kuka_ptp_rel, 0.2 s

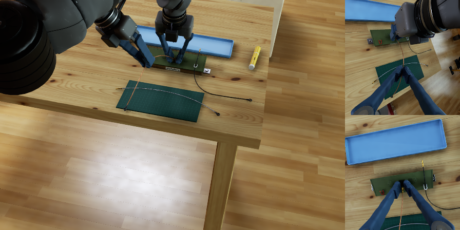R joints -67 146 15 78 135 -28 29, 648 -435 838, 30 -3 -95, -10 -100 0, 9. L joints 66 -22 -77 59 70 -72 -111, 511 -373 905, 26 -53 -81, -53 -78 34, 0. Camera -504 -520 1582, 76 5 -64, 11 -99 5

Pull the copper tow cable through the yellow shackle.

R: GRIP(8.8)
L: PTP_REL {A1 -0.68, A2 -0.10, A3 -0.43, A4 -0.58, A5 -0.66, A6 0.94, A7 -0.50}
